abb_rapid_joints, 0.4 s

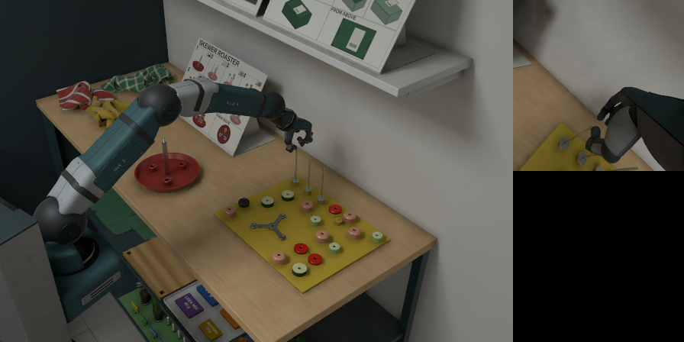R joints 14 49 66 25 0, 783 -168 144, 6 -1 -100, 97 -25 6, 7, tips 18 32 106, 18 63 108, 6 43 74. Torso joints 659. Base. Camera -461 -941 1081, 66 49 -57, 60 -80 0
MoveAbsJ [14.2,48.5,66.4,24.6,0.1], vmax, fine, tool0;
g_MoveTo 6.6;
Set_thumb [17.6,31.5,106.3];
Set_index [18.0,62.9,107.9];
Set_middle [6.3,43.3,74.4];
Set_torso [659.4];
Set_base [0.0,0.0,0.0];

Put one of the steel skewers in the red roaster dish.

MoveAbsJ [14.1,50.9,67.1,21.4,0.2], vmax, fine, tool0;
g_MoveTo 6.8;
Set_thumb [17.6,31.4,106.3];
Set_index [17.8,63.2,107.8];
Set_middle [6.3,43.7,74.3];
